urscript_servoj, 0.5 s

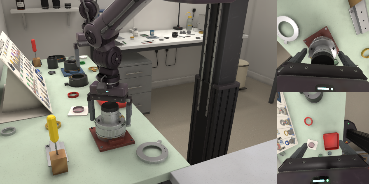R joints 90 49 -119 115 -63 -12 64, 380 -201 174, 0 0 -100, -100 0 0, 110. L joints 75 24 -118 90 -55 -14 30, 407 102 70, 0 0 -100, 81 -58 0, 110. Torso joints 917. Base. Camera 611 774 471, -38 -84 -40, -91 41 1
servoj([1.5658, 0.8495, -2.0723, 2.0080, -1.1066, -0.2162, 1.1097]) # right
rq_move(0) # right
servoj([1.3091, 0.4228, -2.0674, 1.5788, -0.9608, -0.2466, 0.5157]) # left
rq_move(0) # left
set_torso([0.917])
set_base([0.000, 0.000, 0.0000])

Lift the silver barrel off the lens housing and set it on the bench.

servoj([1.3160, 0.4243, -2.0634, 1.5867, -0.9721, -0.2440, 0.5208]) # left
rq_move(74) # left
set_base([0.000, 0.000, 0.0001])
